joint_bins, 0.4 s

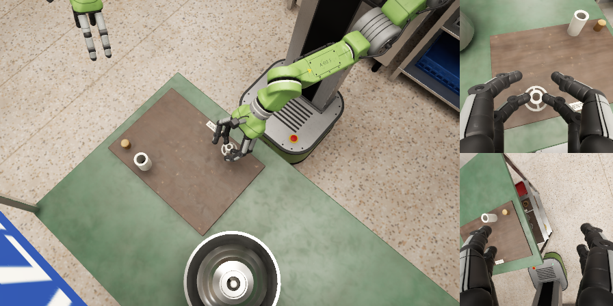R joints 22 19 60 45 143 139 -136, 629 -351 254, 34 15 -93, -33 -91 -26, 126, tips 18 -74 147, 18 74 147, -18 74 147, -18 -74 147. L joints -14 -34 74 64 19 -72 111, 583 75 104, 65 -15 -74, -23 -97 0, 42, tips 19 29 147, 18 -29 147, -18 -16 144, -18 16 144. Torso joints 776. Base. Camera 816 293 1033, -23 -20 -95, -67 74 1

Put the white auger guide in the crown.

128 128 128 128 128 128 128 255 128 128 128 128 128 128 128 128 128 128 128 128 141 148 156 116 144 83 144 84 128 128 128 128 128 128 128 128 128 128 128 128 128 128 128 128
